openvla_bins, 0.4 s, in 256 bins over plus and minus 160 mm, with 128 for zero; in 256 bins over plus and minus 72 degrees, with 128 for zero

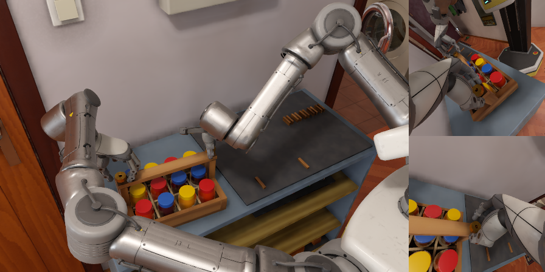R 17 37 1094, -2 73 68, 3 -68 73, 36, tips 14 24 134, 26 76 136, 6 76 135, -11 45 62. L -235 114 1008, -2 74 67, -98 13 -17, 36, tips 14 -23 134, 26 -75 136, 7 -76 135, -12 -46 62. Base. Camera 944, 2 -74 -68

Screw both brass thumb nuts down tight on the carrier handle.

128 128 128 130 68 73 94 129 129 128 128 128 128 128 128 128 128 127 133 127 128 128 129 66 72 94 128 127 128 128 128 128 128 129 128 129 129 132 128 128 128
